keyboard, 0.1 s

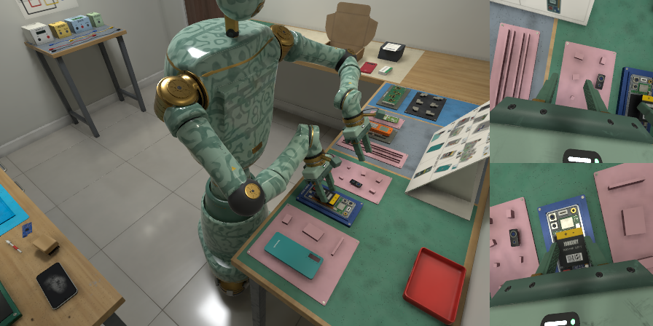R 240 706 616, 37 88 -30, -63 0 -78, 49. L 399 673 769, 38 87 -33, -64 0 -76, 50. Base. Camera 752, -3 67 74, 100 4 0

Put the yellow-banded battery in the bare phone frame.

R> d1 f1 w3 x3
